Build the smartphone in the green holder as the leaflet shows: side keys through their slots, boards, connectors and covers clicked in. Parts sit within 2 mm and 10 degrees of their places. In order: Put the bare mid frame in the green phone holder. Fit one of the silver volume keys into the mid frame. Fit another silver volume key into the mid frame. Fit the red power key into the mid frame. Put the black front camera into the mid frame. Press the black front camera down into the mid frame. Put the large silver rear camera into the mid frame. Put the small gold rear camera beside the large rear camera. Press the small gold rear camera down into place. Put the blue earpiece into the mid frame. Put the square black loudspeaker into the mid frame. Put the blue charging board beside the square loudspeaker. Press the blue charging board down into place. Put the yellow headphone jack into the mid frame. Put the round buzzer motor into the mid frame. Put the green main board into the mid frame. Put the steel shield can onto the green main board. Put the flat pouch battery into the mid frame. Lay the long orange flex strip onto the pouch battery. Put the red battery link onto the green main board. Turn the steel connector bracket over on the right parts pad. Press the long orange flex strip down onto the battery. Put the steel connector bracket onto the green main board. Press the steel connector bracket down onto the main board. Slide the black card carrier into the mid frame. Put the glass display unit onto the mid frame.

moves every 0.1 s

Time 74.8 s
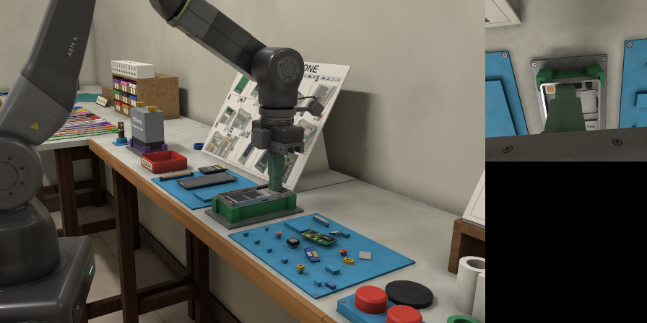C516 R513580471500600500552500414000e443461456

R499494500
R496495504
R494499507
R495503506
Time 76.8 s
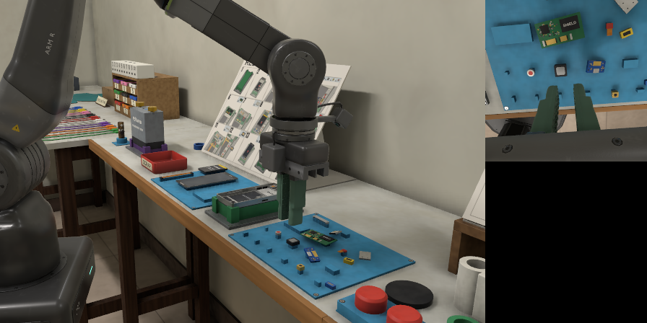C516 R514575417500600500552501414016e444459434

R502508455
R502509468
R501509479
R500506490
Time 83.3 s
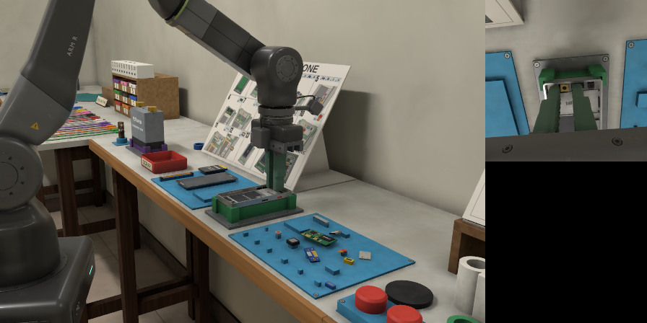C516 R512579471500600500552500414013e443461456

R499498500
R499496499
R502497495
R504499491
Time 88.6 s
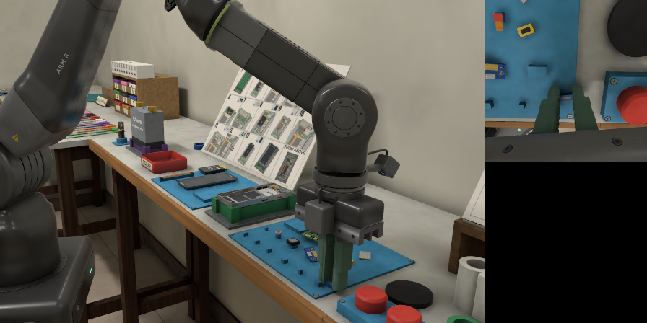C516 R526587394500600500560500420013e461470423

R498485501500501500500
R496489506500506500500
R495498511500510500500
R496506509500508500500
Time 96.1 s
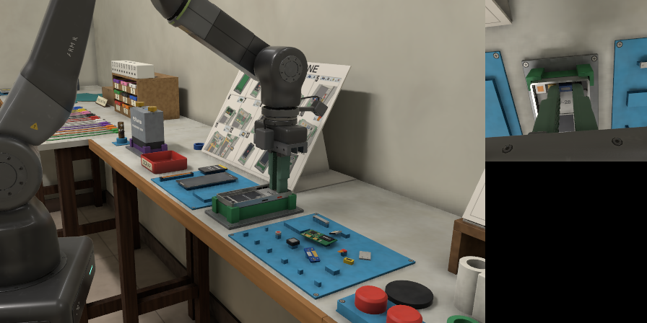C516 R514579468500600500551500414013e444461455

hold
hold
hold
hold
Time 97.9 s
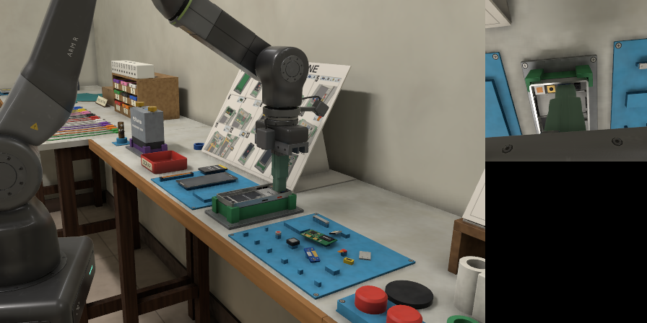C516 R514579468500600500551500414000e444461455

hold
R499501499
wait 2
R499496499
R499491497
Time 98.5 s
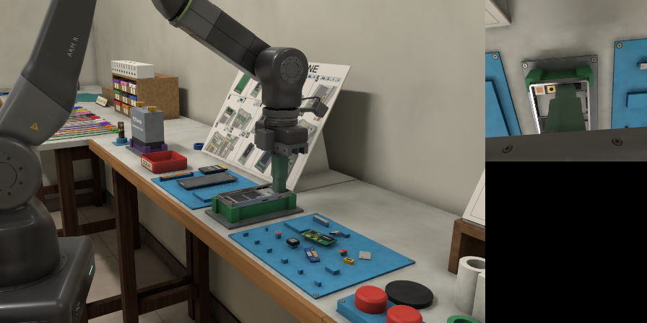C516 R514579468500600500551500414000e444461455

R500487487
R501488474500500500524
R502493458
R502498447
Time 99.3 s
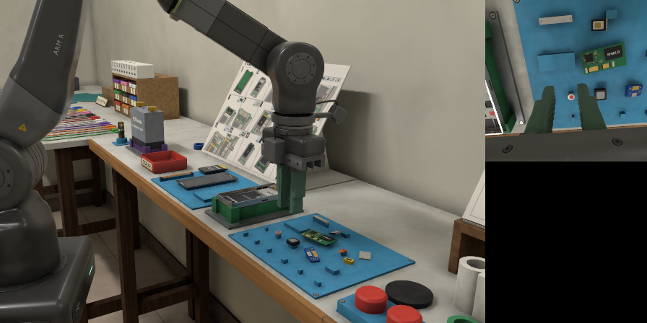C516 R516577434500600500551501414024e445460440

R501508468
R500507479
R500504490
R499501497
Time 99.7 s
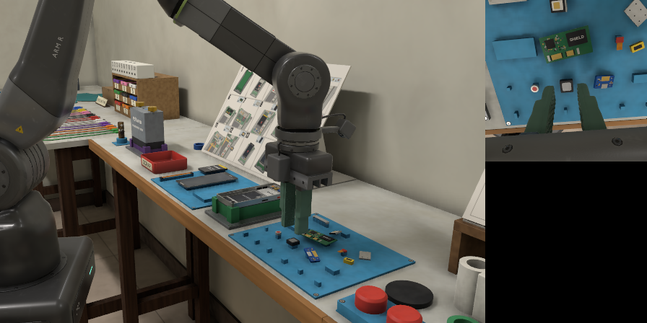C516 R516580423500600500551500414024e448461437

hold
R499499500
R500501500
R499507500
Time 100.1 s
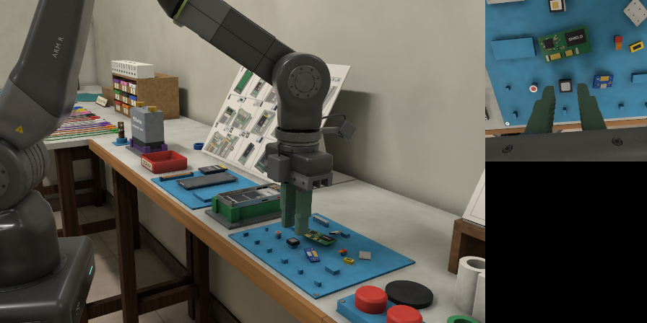C516 R517580423500600500551500414024e448461437

R499512501
R499511501
R499507500
hold
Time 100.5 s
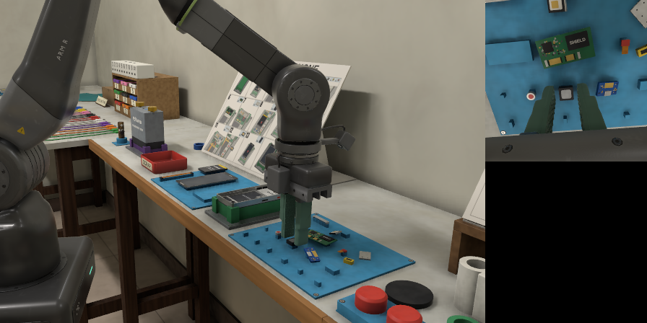C516 R517585423500600500551500414024e451463437

R499500500
R499499500500500499489
hold
hold
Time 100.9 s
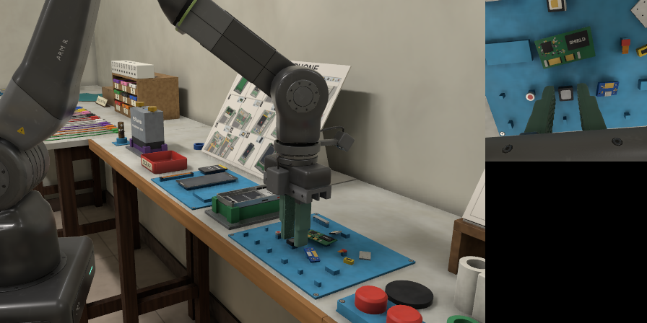C516 R516585423500600500551500414024e450462437

hold
hold
hold
R499495500500500500497
R498489502
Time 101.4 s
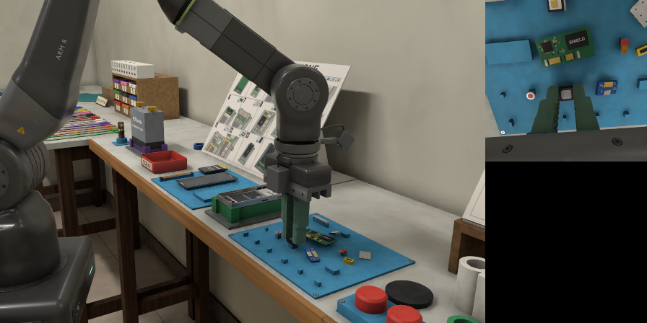C516 R516584423500600500551500414015e450462437

R493485508
R486484517
R476485529
R468486538
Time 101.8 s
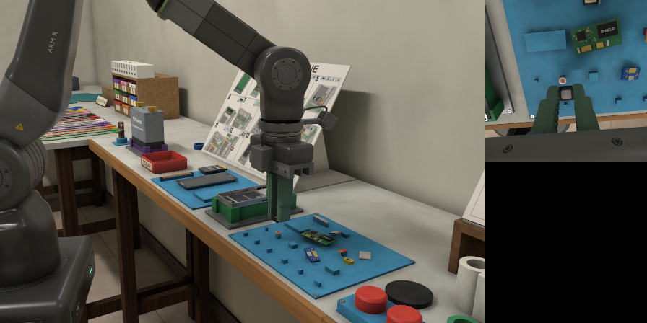C516 R509577433500600500551499414015e441458439

R465489541
R466492541
R470496537
R475499530
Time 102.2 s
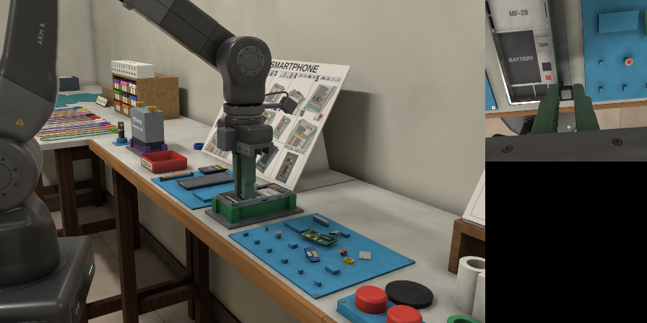C516 R495575450501600499551499414015e428454444

R482503521
R488506513
R494505507
hold
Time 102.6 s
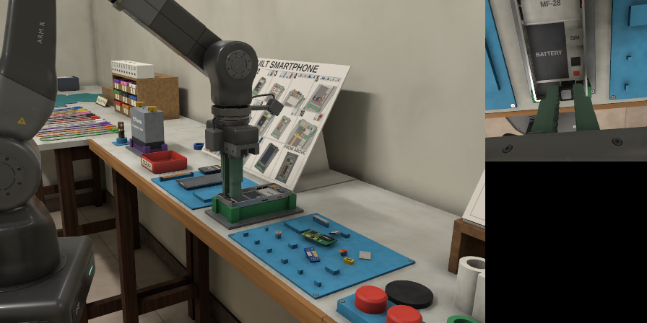C516 R491577455500600500551499414015e426453446

hold
hold
R500503500
R500507500
R499507500
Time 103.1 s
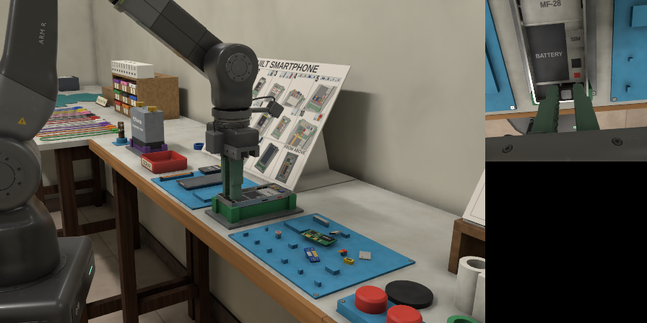C516 R491578455500600500551500414015e427454446

R499504500
hold
R500500500500500500505
hold
hold
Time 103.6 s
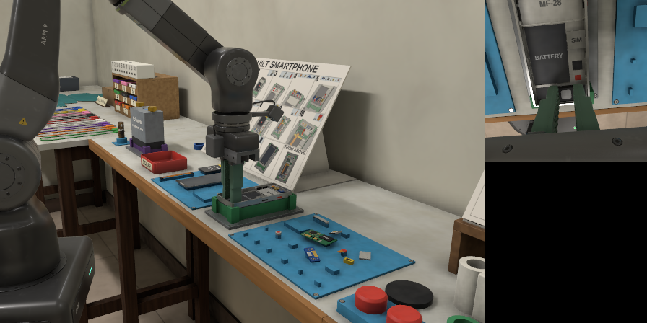C516 R491579455500600500551500414015e428454447

hold
hold
hold
hold
R499497499
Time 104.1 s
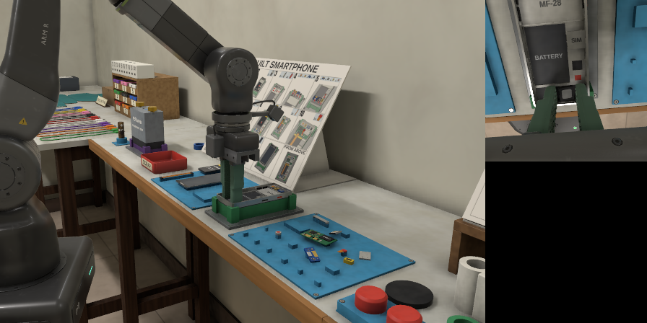C516 R491579455500600500551500414020e428454447

R498495501
R495496508
R492498514
R493500510
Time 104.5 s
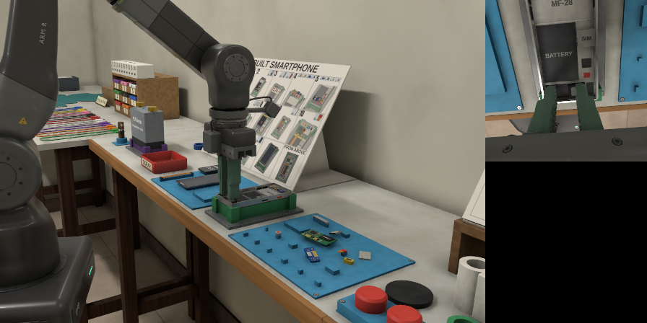C516 R490578458500600500551500414020e425453447

R497500504
R499500500
R499500500501500500480
hold
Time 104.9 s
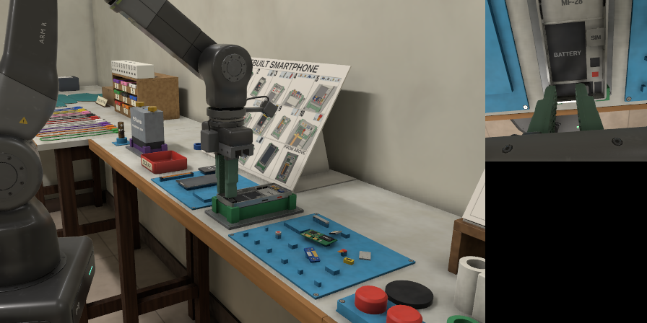C516 R489578459500600500551500414020e425453447

R500499499500500500500
hold
hold
R499500500
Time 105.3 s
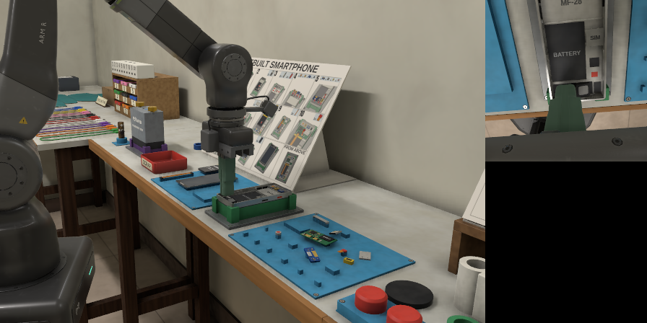C516 R489578459500600500551500414000e425453447

R499501500
R499503500
R500506499
R501505498
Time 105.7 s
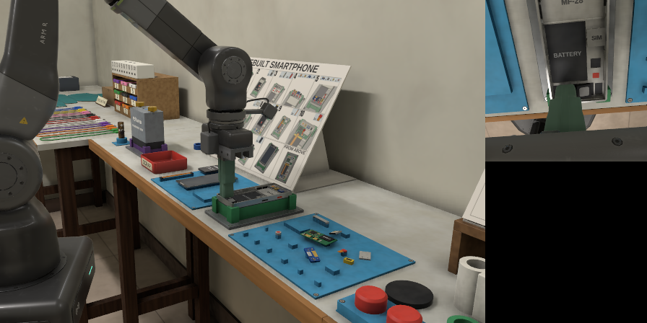C516 R489579459500600500551500414000e426454447

R502502496
R502499496
R501499497
R500500498
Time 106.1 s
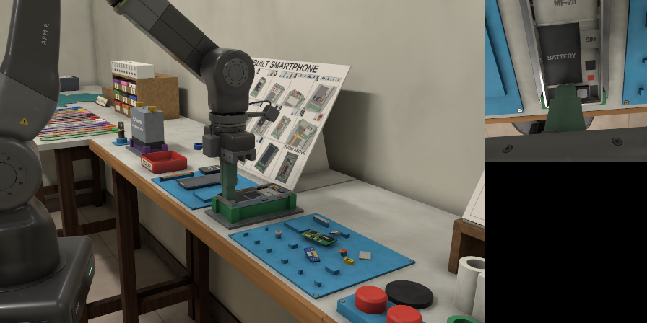C516 R490580458500600500551500414000e427454447

hold
R499500500
R499499501
R499496501
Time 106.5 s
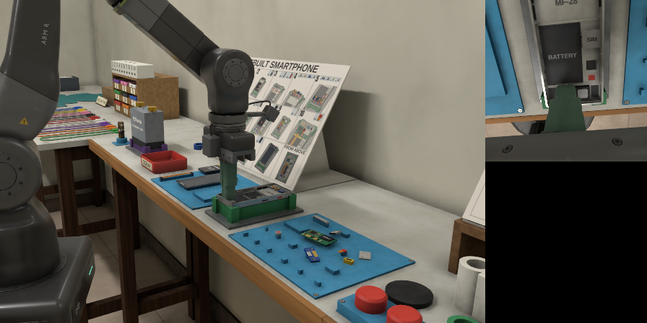C516 R490580458500600500551500414000e427454447

R500493499
R503495492
R507499487
R506503490
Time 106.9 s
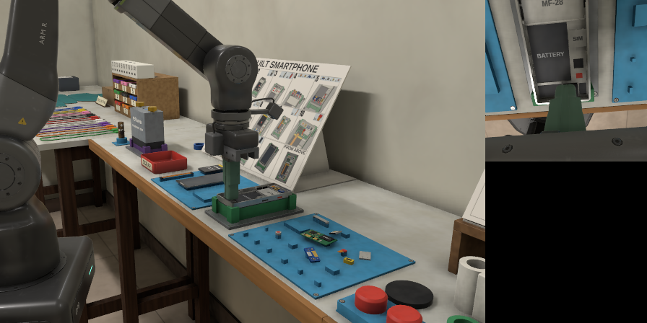C516 R491579454500600500551500414000e427454446

R502505496
hold
R499501500
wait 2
R500496500
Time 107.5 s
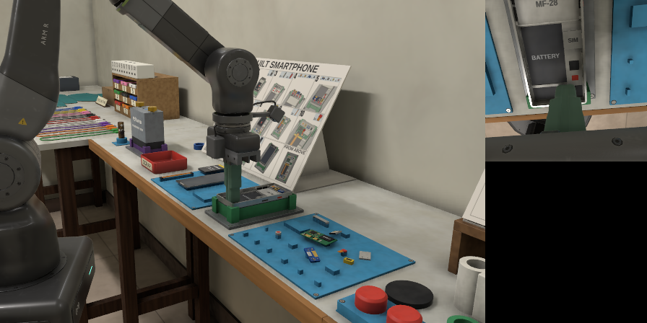C516 R492579454500600500551500414000e428454446

R501491499500498500500
R506488491502491498500
R512489481504482496524
R521493468505474494500
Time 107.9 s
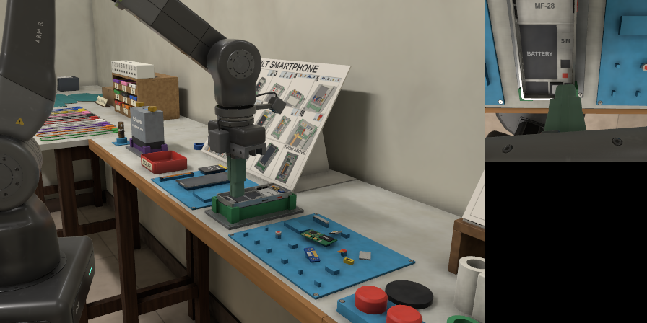C516 R495575450503600503563501422000e426453443

R528498460506470493500
R531502457508467494500
R531504457509464495500
R531505456510463495500
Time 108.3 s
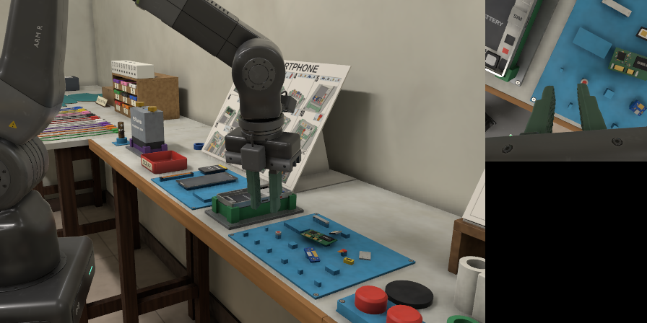C516 R507576432507598518592501460024e436456436

R531506457511463496500
R528507461511464498500
R523508468510466500500
R517509477508471501500
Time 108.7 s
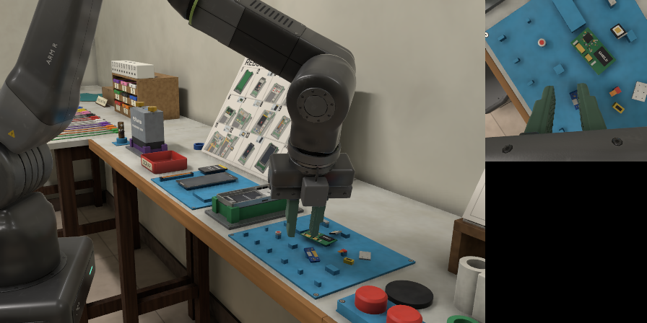C516 R520579415495594535599501512024e455466424

R511509486507476501500
R504505493504486500500
R500501498501495500500
hold
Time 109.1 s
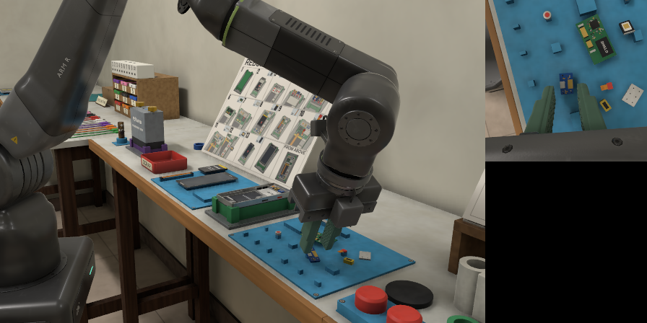C516 R523581411486591539594500535024e463472420

hold
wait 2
R499499501
R499499502
hold
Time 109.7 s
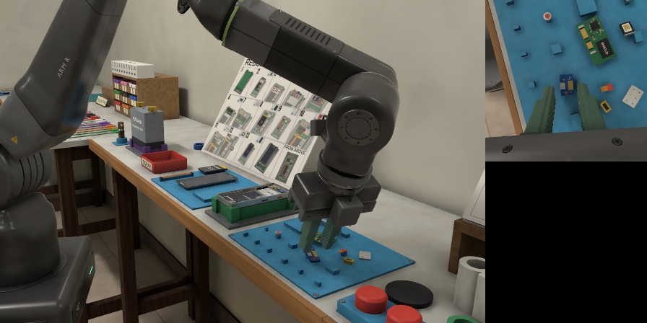C516 R523581411486591539594500535024e463472420

hold
hold
R498506504498502499500
R498512506497503499500
R498510506498502499500
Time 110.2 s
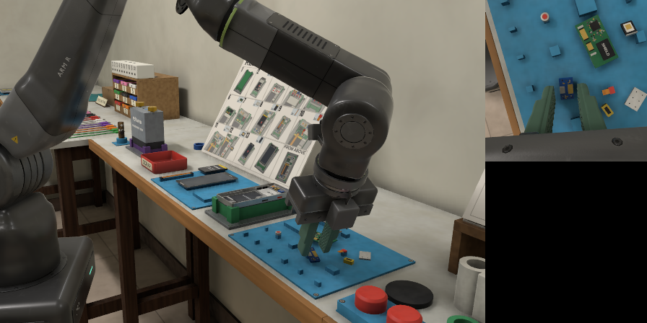C516 R522584413487592537595500532024e463472421

R498506503
R498503502
hold
hold
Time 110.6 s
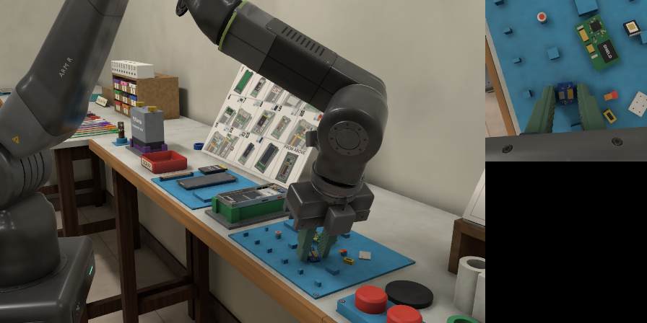C516 R522586414488592536595500532024e464472421

R499499500500500500489
hold
hold
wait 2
R500499501500500500497
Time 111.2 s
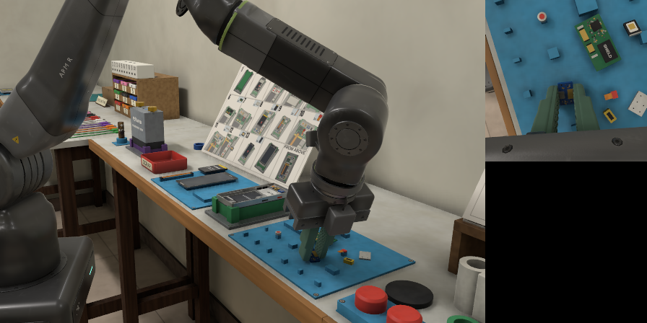C516 R522586413488592536595500532015e464472421

hold
R499499500
hold
hold
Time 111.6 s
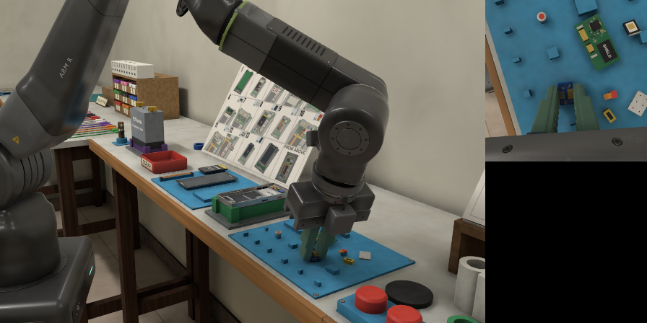C516 R522586413488592537595500532015e464472421

hold
R500494499
R499489499
R493485507497499499500
